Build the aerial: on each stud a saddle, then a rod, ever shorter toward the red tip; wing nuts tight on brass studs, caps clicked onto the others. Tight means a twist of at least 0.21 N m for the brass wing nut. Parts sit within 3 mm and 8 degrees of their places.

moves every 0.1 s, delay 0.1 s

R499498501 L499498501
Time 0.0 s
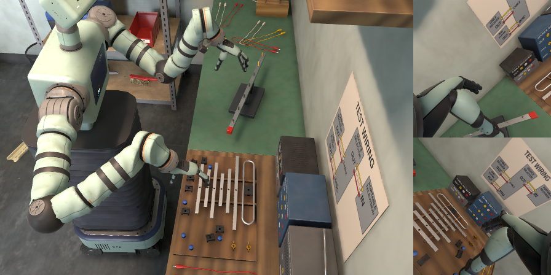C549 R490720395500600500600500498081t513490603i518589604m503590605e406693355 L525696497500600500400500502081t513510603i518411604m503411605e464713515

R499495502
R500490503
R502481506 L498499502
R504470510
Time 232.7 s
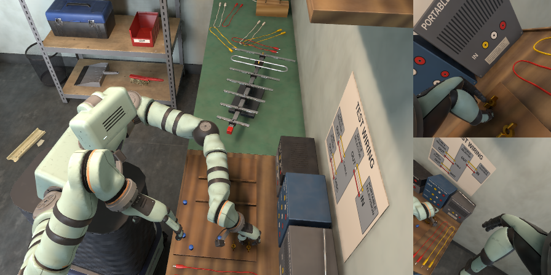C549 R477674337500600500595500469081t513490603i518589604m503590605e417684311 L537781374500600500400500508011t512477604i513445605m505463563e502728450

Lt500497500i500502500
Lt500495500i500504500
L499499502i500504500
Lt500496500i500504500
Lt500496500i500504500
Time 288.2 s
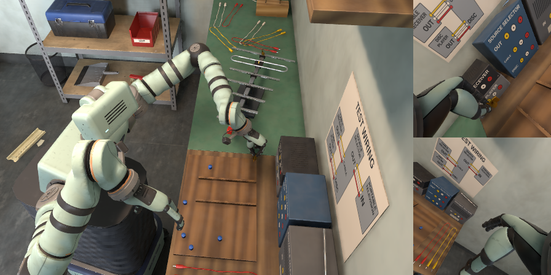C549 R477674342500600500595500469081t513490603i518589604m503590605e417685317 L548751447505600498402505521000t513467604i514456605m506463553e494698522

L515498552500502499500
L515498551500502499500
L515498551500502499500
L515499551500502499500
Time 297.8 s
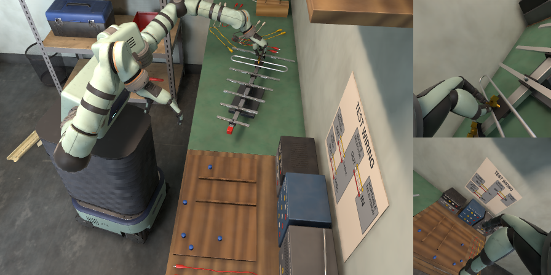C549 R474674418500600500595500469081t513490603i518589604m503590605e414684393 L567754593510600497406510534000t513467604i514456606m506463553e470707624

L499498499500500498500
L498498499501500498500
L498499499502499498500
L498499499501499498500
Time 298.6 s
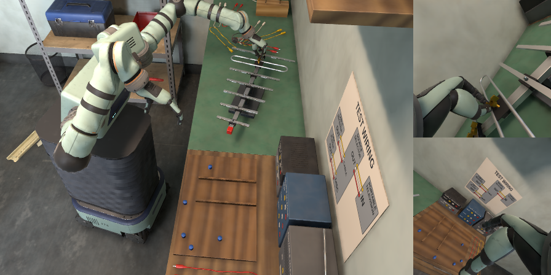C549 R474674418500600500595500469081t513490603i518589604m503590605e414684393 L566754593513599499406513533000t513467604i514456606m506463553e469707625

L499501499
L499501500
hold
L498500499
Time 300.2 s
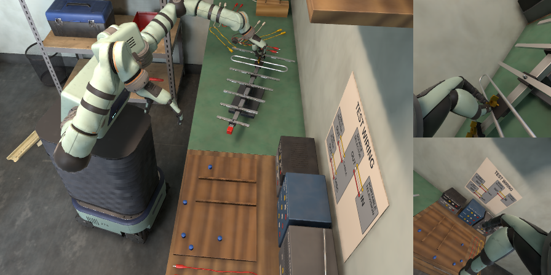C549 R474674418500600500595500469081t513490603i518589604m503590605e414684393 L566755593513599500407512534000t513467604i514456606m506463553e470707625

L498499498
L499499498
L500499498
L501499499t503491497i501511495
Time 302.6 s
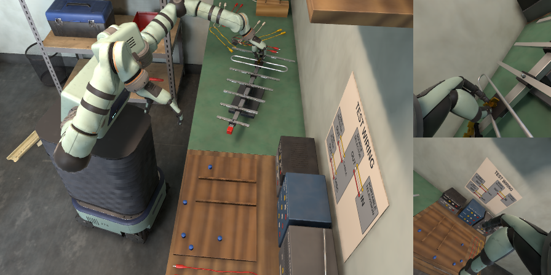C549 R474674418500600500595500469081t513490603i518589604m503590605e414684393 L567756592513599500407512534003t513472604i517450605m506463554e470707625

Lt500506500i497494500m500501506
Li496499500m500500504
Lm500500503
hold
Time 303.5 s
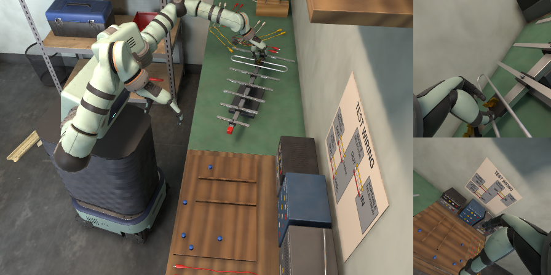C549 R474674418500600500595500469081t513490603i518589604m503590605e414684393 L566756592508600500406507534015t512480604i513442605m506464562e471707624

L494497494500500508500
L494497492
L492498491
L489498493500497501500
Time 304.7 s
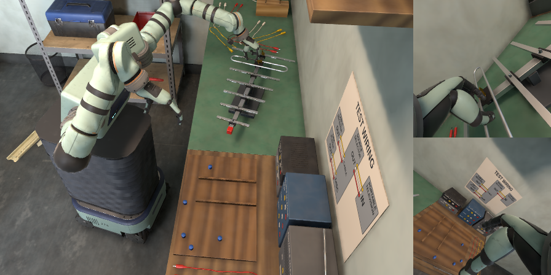C549 R474674418500600500595500469081t513490603i518589604m503590605e414684393 L556756592501600500402501519015t512480604i513442605m506464562e466706627

L510499506500494501500
L512499502500494500500i499499500
L512499498500494500500i499497501
L510499493500494500500i499495501
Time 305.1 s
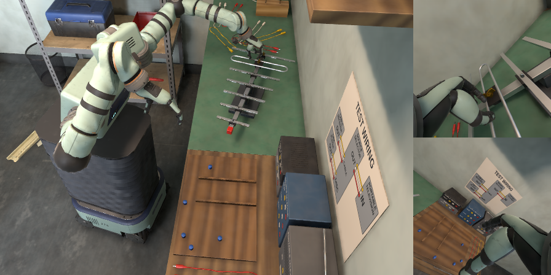C549 R474674418500600500595500469081t513490603i518589604m503590605e414684393 L561756594500600500400500510013t512480604i513447604m506464562e468707626

L507499489501494500500i499494501
L503499492i499493501
Li499494501
L499498498i500495501
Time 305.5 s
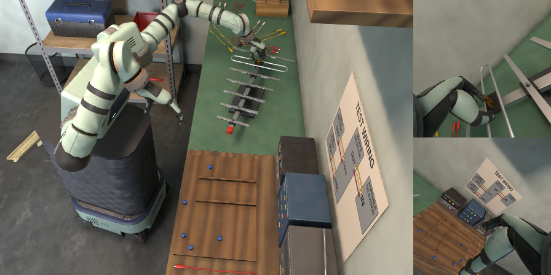C549 R474674418500600500595500469081t513490603i518589604m503590605e414684393 L564756592500600500400500503015t512480604i512442605m506464562e472707623

hold
L499498498
L499498494499500499500i501500500
L498497490i500501500
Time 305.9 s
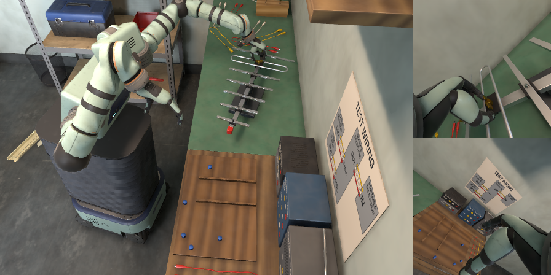C549 R474674418500600500595500469081t513490603i518589604m503590605e414684393 L564756591500600500400500503017t512480604i512438606m506464562e473707623

L495497488500498500500i500503500
L491498488500495500500i500505499
L488498491500494500500
L487498496500494500500
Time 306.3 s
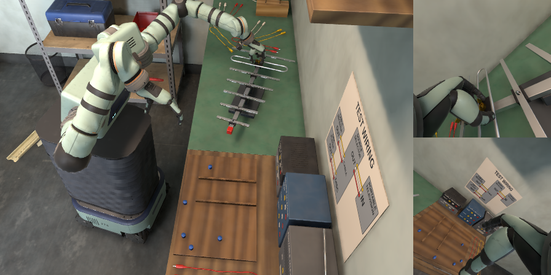C549 R474674418500600500595500469081t513490603i518589604m503590605e414684393 L561756586501600500400501497016t512480604i512441605m506464562e472706623

L487498501500494500500
L488499504500494500500
L491499508500494500500
L494498511500494501500
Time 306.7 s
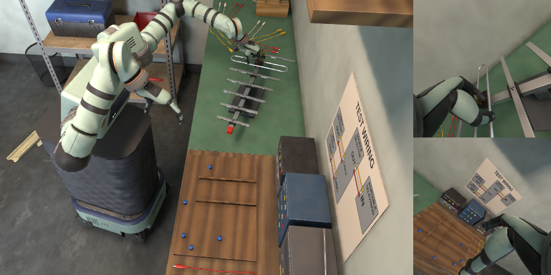C549 R474674418500600500595500469081t513490603i518589604m503590605e414684393 L557756587501600500401501489016t512480604i512441605m506464562e470706625

L498498511500494501500
L502499511500494500500
L507499510500494500500
L510499507500494500500i500499501
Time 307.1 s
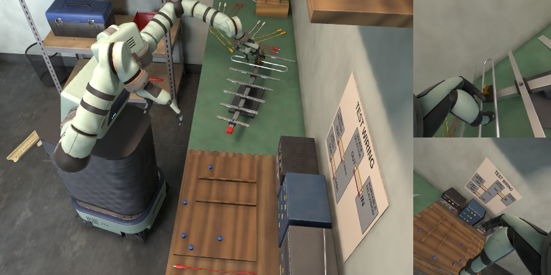C549 R474674418500600500595500469081t513490603i518589604m503590605e414684393 L557756591500600499402500480015t512480604i513443605m506464562e469706625

L512499502500494500500e513497490
L513499497500494500500i499496501
L511499492500494500500
L508499489500494500500i499494501
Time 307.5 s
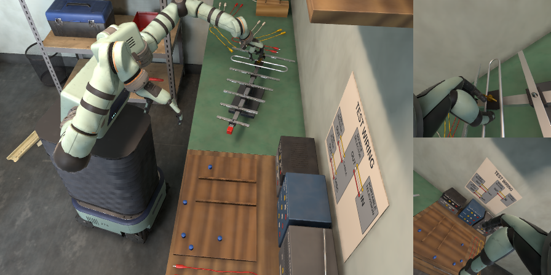C549 R474674418500600500595500469081t513490603i518589604m503590605e414684393 L562756592500600499404500471014t512480604i513444605m506464562e473705622

L505499486501494499500
L500498484500494499500i500496500
L495498485500494500500i501499500
L491498487500494500500i501501499
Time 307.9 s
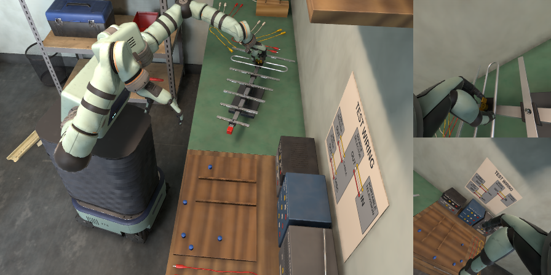C549 R474674419500600500595500469081t513490603i518589604m503590605e414684393 L564756586500600500408500462018t512480604i511437606m506464562e478705618

L488498491500495500500i501504499
L486498495500495500500i501506499
L486498500500494500500i501507499
L487498504500494500500i501508499
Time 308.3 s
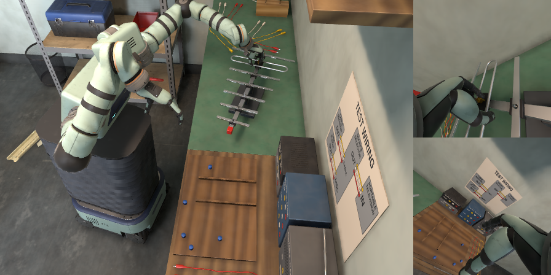C549 R474674418500600500595500469081t513490603i518589604m503590605e414684393 L560757584501600500411500454018t512480604i513436605m506464562e478704618

L491498508500494500500i501507499
L495498511500494500500i500505500
L499498513500494501500
L504499512500494501500
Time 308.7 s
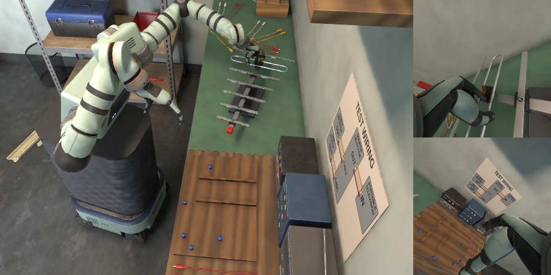C549 R474674418500600500595500469081t513490603i518589604m503590605e414684393 L557756587501600500416500446014t512480604i514445605m506464562e476704620

L508499509500494500500i499498500
L511499506500493500500i499496501
L513499501500493500500i499494501
L513500497500494499500i498492501
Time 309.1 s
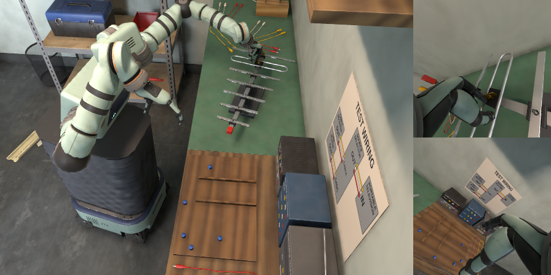C549 R474674418500600500595500469081t513490603i518589604m503590605e414684393 L561756590500600500422500438012t512480604i513448604m506464562e478705618

L511500492500494499500i499492501
L508499488500494500500i499493501
L504498486500495500500i500496501
L499497485500495499500
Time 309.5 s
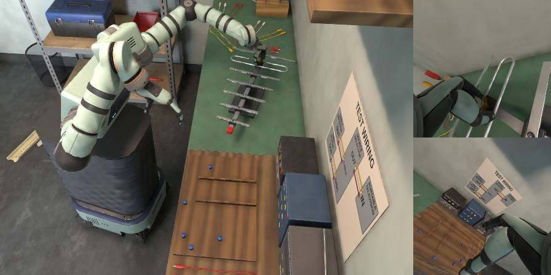C549 R474674419500600500595500469081t513490603i518589604m503590605e414684393 L565757587500600500428500431017t512480604i512438606m506464562e484705612

L494497486500494499500
L491497488500494500500i501504499e506496491
L488498492500495500500i501506499e502495495
L486498495500495500500i501508499
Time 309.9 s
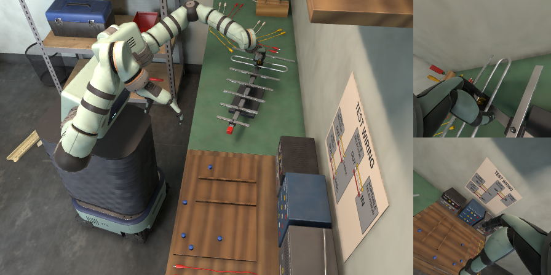C549 R474674418500600500595500469081t513490603i518589604m503590605e414684393 L563757582500600500434500425019t512480604i512435606m506464562e486703609

L487498501500494500500i501508499
L488498506500494500500i501508499
L492499510500494500500
L496499512500494501500
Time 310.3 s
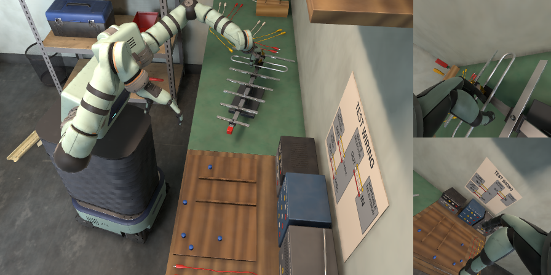C549 R474674418500600500595500469081t513490603i518589604m503590605e414684393 L559757583501600500441500419014t512480604i514444605m506464562e484702610

L501499512500494501500i499500500
L505499512500493500500i499498500
L509499509500493500500i498495501
L511499505500494500500i498493501
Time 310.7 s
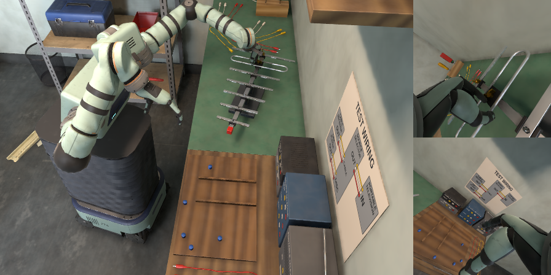C549 R474674418500600500595500469081t513490603i518589604m503590605e414684393 L560756588500600500449500414012t512480604i514448604m506464562e485702610

L513499501500494500500i499492502
L513499496500494499500i499492501
L511499491500495499500i499494501
L508498488500495500500i500497500
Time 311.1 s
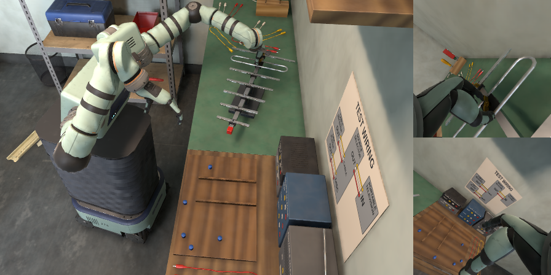C549 R474674418500600500595500469081t513490603i518589604m503590605e414684393 L566757588500600500458500409017t512480604i512438606m506464562e490703603

L503498486500494500500
L498498486500494499500i501503500
L494498488500494499500
L491498490500494500500i501507500
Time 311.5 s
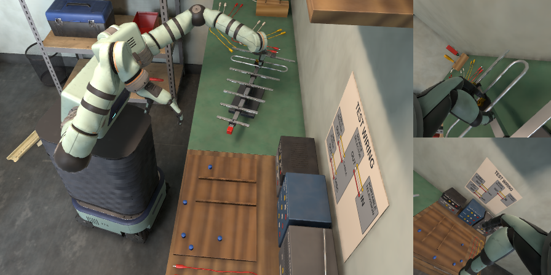C549 R474674418500600500595500469081t513490603i518589604m503590605e414684393 L567757583500600500466500406019t512480604i512435606m506464562e493703599

L489498495500495500500i501508499
L488497500500495500500i501509499
L491491502500494500500i501508499
L496486503500493500500t500498500i500505499
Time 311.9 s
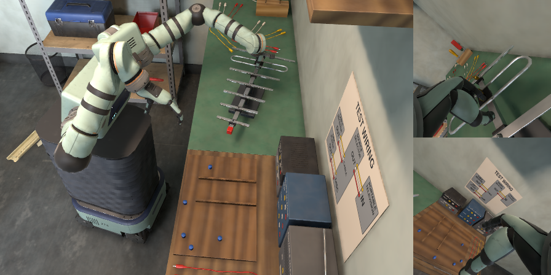C549 R474674418500600500595500469081t513490603i518589604m503590605e414684393 L563756581500600500474500403015t512480604i514442605m506464562e493701598

L502489516500493500500t500496500i499503500
L507493528500494500500t500496500i499501500
L506497521500494500500t501496499i500502499
L502498507500494500500t501487496i502513496m500500498
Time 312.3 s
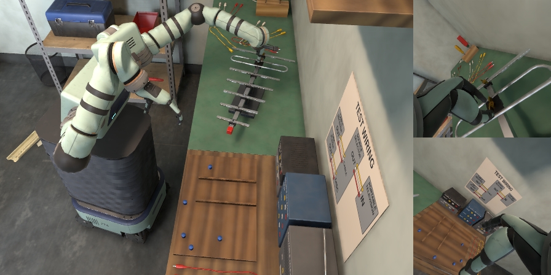C549 R474674418500600500595500469081t513490603i518589604m503590605e414684393 L565753590500600499485499401009t513476604i513447605m506464562e493701598

L499498500500495500500t500498500i500501500m499500500
L498498499500495500500t501492498i501506498m500500499
L498498500500494499500t500505502i499493502m500500501
L499498500500494499500
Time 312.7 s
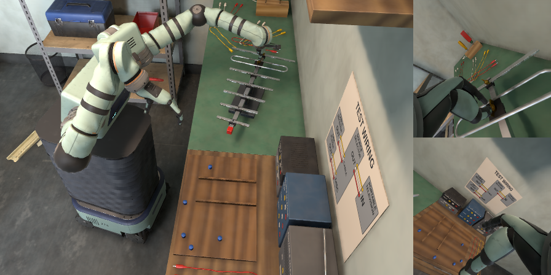C549 R474674418500600500595500469081t513490603i518589604m503590605e414684393 L565753590500600499492499400000t513469603i514453603m505464561e494701596

hold
hold
hold
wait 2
L498498501
